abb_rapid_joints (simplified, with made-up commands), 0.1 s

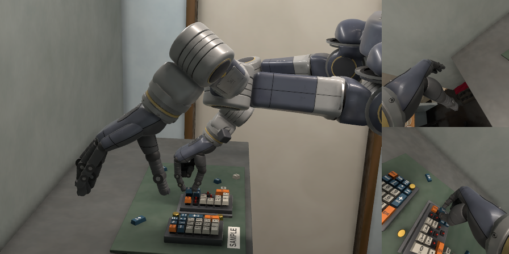R joints 22 78 -100 102 38 -78 86, 484 -18 68, 0 0 -100, 100 4 0, 4, tips 15 33 125, 15 60 126, 7 43 72, -9 41 64, -21 40 58. L joints 5 96 70 75 -54 -101 -70, 523 482 286, 0 0 -100, -100 0 0, 96, tips 15 12 123, 21 -106 124, 4 -106 125, -13 -107 122, -28 -104 102. Torso joints 585. Base. Camera 344 1189 607, 11 -95 -30, -99 -12 2
T_ROB_R: MoveAbsJ [22.1,77.6,-99.5,102.2,38.4,-78.3,85.7], v10, fine, tool0;
T_ROB_R: g_MoveTo 3.8;
T_ROB_R: Set_thumb [14.7,32.8,124.6];
T_ROB_R: Set_index [15.5,60.0,125.8];
T_ROB_R: Set_middle [6.7,43.1,72.3];
T_ROB_R: Set_ring [-9.5,40.5,64.1];
T_ROB_R: Set_little [-21.2,39.7,57.7];
T_ROB_L: MoveAbsJ [4.5,96.2,70.5,74.8,-53.9,-100.7,-70.3], v10, fine, tool0;
T_ROB_L: g_MoveTo 96.0;
T_ROB_L: Set_thumb [15.1,12.0,123.1];
T_ROB_L: Set_index [21.1,-105.7,124.2];
T_ROB_L: Set_middle [4.0,-106.2,125.3];
T_ROB_L: Set_ring [-12.5,-106.9,121.5];
T_ROB_L: Set_little [-28.1,-104.4,102.2];
Set_torso [585.4];
Set_base [0.0,0.0,0.0];

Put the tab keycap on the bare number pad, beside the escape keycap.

T_ROB_R: MoveAbsJ [21.6,77.3,-99.6,102.0,38.0,-78.9,86.4], v20, fine, tool0;
T_ROB_R: g_MoveTo 0.7;
T_ROB_R: Set_thumb [14.9,35.6,123.6];
T_ROB_R: Set_index [15.6,57.9,125.3];
T_ROB_R: Set_middle [6.7,43.0,72.1];
T_ROB_R: Set_ring [-9.5,40.5,64.0];
T_ROB_R: Set_little [-21.0,39.3,58.2];
Set_base [-0.1,0.0,0.0];
